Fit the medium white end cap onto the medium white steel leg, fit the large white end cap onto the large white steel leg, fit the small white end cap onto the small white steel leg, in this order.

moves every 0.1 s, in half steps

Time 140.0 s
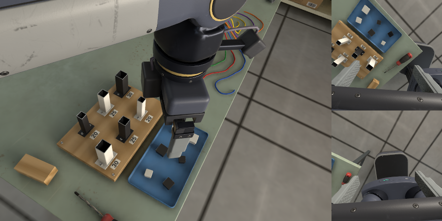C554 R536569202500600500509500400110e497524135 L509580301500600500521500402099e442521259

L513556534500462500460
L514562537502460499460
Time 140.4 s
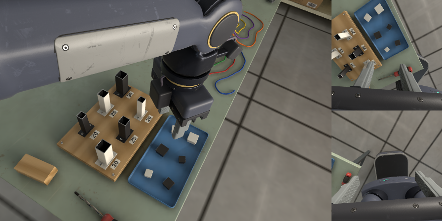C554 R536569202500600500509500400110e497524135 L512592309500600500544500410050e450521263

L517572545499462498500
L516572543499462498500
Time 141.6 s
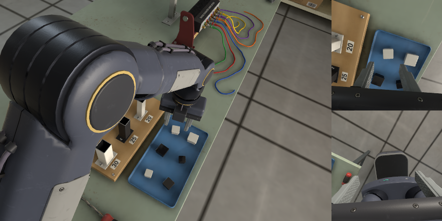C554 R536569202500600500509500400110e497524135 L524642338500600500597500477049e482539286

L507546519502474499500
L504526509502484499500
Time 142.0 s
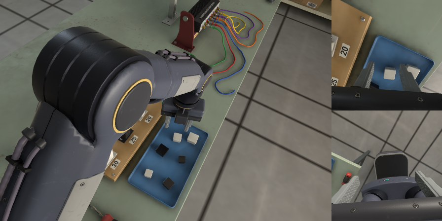C554 R536569202500600500509500400110e497524135 L525647341500600500599500487049e486544288

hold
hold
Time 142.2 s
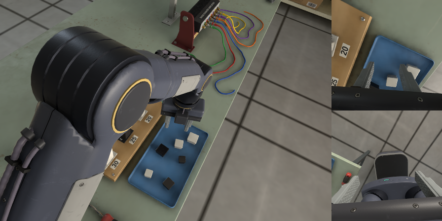C554 R536569202500600500509500400110e497524135 L525647340500600500599500486049e486543288

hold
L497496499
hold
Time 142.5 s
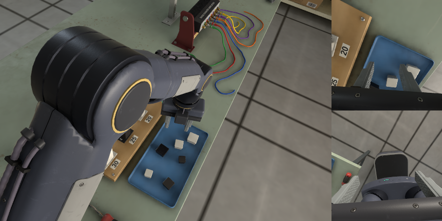C554 R536569202500600500509500400110e497524135 L525647340500600500599500486049e486543288

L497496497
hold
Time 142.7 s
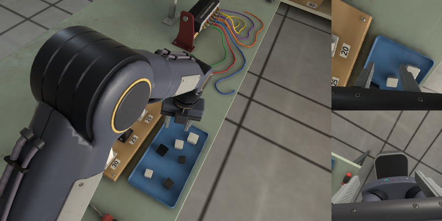C554 R536569202500600500509500400110e497524135 L524647340500600500599500486049e486543288

hold
L504498481500502500500
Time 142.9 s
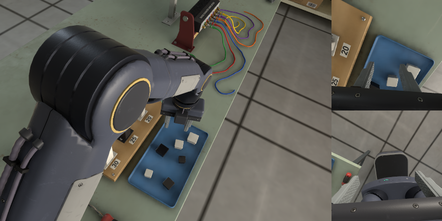C554 R536569202500600500509500400110e497524135 L524647340500600501599500486049e486543288

L507498463498504501500
L509498451500506500500
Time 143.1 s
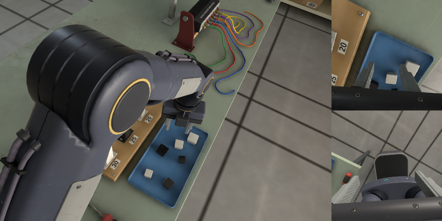C554 R536569202500600500509500400110e497524135 L525647337500600500599500485049e486542287

L509500450500506500500
L508502459
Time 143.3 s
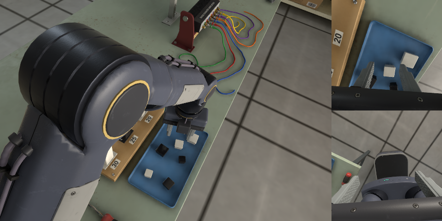C554 R536569202500600500509500400110e497524135 L526647332500600500598500483049e486540285

L504504471498502501500
L501502485
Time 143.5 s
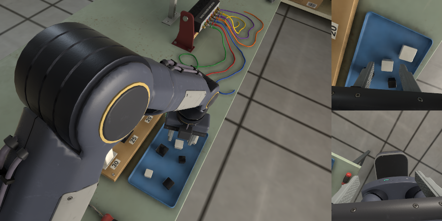C554 R536569202500600500509500400110e497524135 L527648329500600500598500482049e486539284

hold
hold
hold
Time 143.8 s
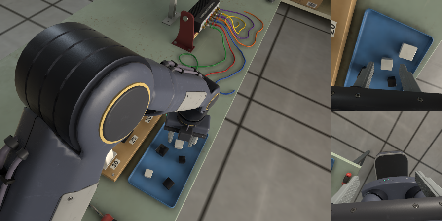C554 R536569202500600500509500400110e497524135 L527648328500600499598500482049e486539284

L499506498501502497488
L499514498501502497486
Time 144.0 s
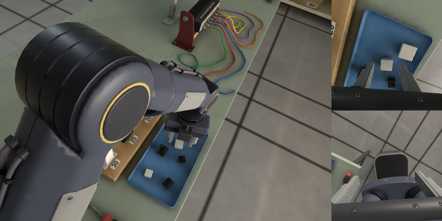C554 R536569202500600500509500400110e497524135 L527649328501600500598499481049e486539284

L499516496
L499510498
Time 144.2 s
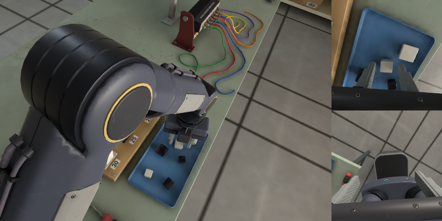C554 R536569202500600500509500400110e497524135 L527651328501600500598499481037e486540285

L499504498
L497502499
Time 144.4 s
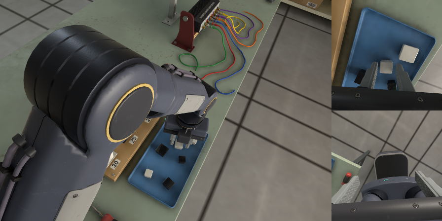C554 R536569202500600500509500400110e497524135 L527651328501600500598499481035e487541285

hold
hold
L499496498500500500465
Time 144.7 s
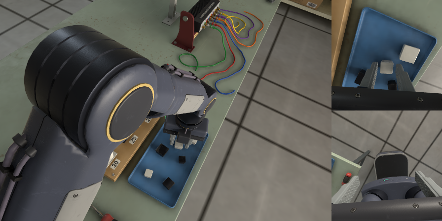C554 R536569202500600500509500400110e497524135 L527651328501600500598499481035e487541285

hold
L499498498
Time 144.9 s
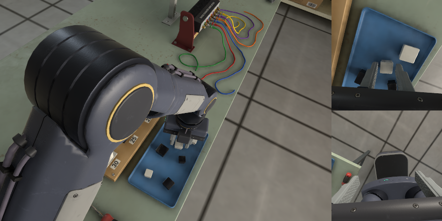C554 R536569202500600500509500400110e497524135 L527651328501600500598499481035e487541285

hold
hold
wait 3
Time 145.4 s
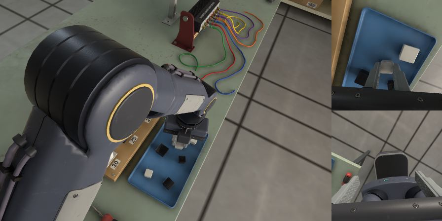C554 R536569202500600500509500400110e497524135 L527651328501600500598499481024e487541285

L492472501
L482446505502502499500
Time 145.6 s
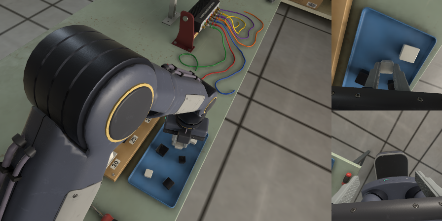C554 R536569202500600500509500400110e497524135 L527650328500600500598500481024e486540284

L461426515502506499500
L441424525500508500500
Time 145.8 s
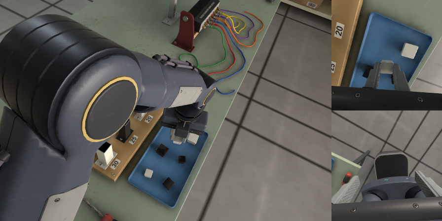C554 R536569202500600500509500400110e497524135 L524643330501600501598499479024e482536282

L422428536498510501500
L416440537499512503500
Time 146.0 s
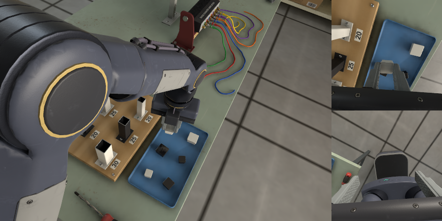C554 R536569202500600500509500400110e497524135 L518636333501600500597499477024e476533281

L408448540501512502500
L405454543500514500500
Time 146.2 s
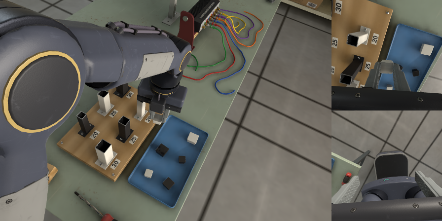C554 R536569202500600500509500400110e497524135 L506629338500600500596500471024e471531280

L403462544500514500500
L401468544501514502500
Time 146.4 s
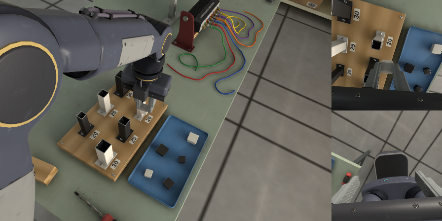C554 R536569202500600500509500400110e497524135 L497625343501600500594499466024e467530280

L401474544501514502500
L401480544500514500500
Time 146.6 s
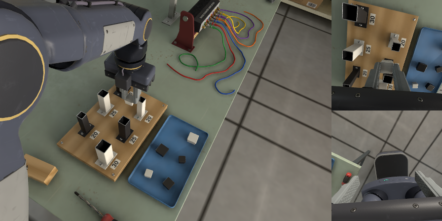C554 R536569202500600500509500400110e497524135 L489623346500600500593500463024e465530280

L411488541500514500500
L425494533502512499500
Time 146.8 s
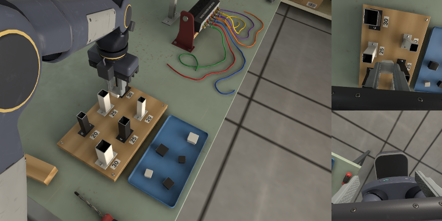C554 R536569202500600500509500400110e497524135 L477621352500600500590500457024e463531282

L445502523503510501500
L461508515501508502500
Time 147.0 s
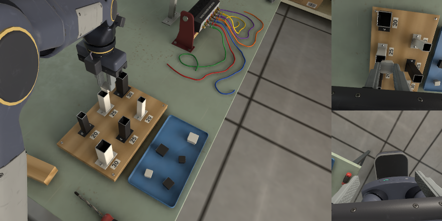C554 R536569202500600500509500400110e497524135 L471622355500600500588500453024e463532283

L481508507
L492502501500502500500
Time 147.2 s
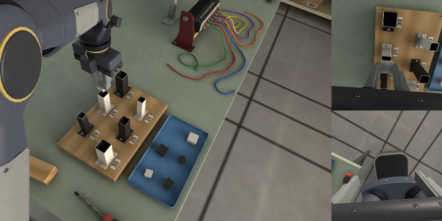C554 R536569202500600500509500400110e497524135 L469623356500600500588500452024e463533284

hold
hold
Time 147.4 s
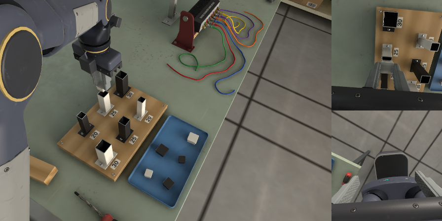C554 R536569202500600500509500400110e497524135 L468623356500600500587500451024e463533284

L499508496
L499518496500498500500
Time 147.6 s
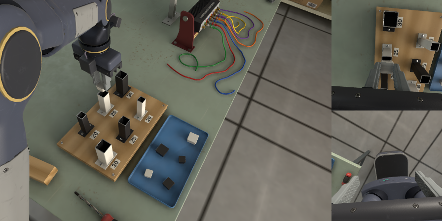C554 R536569202500600500509500400110e497524135 L468623356500600500587500451024e463533284

L497520497
L497514497
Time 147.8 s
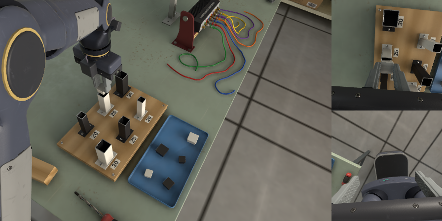C554 R536569202500600500509500400110e497524135 L468626356500600500588500452024e463533285

L497510497
L499508498
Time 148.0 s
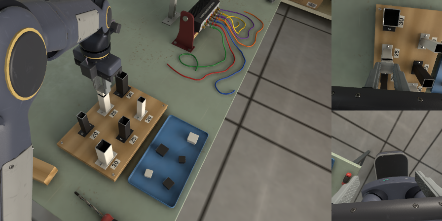C554 R536569202500600500509500400110e497524135 L468627356500600500588500452024e463534285

L499508498
L499508498
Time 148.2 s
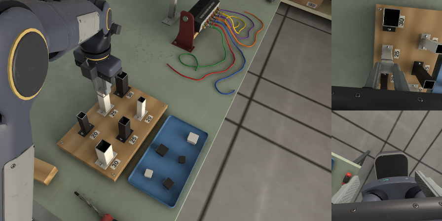C554 R536569202500600500509500400110e497524135 L468628356500600500588500452024e463534286

hold
hold
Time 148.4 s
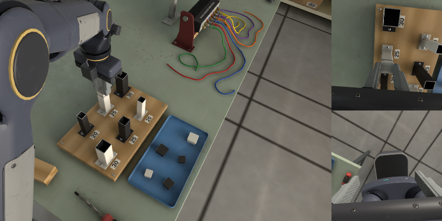C554 R536569202500600500509500400110e497524135 L468629356500600500588500452024e463534286

hold
L499506496
L499512496
